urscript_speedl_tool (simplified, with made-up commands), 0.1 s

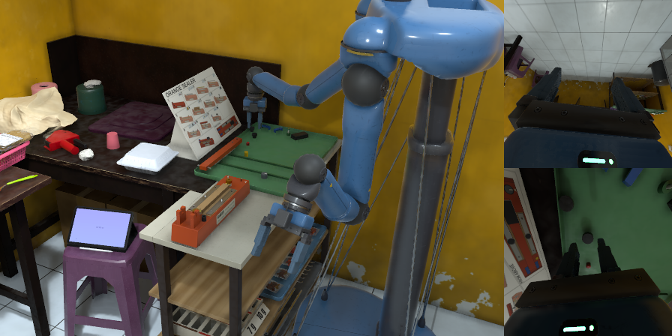R 27 866 2148, 0 100 1, 98 0 -18, 36. L 66 734 995, -35 83 -44, 78 0 -62, 94. Base. Camera 932, 1 45 89, 100 -2 0

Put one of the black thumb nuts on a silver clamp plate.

right: speedl(in_tool([-0.001, 0.003, 0.012, 0.00, 0.00, 0.00]), a=5)
right: rq_move(157)
left: speedl(in_tool([0.000, 0.000, 0.000, 0.00, 0.00, 0.00]), a=5)
left: rq_move(0)
set_base([0.000, 0.000, 0.00])
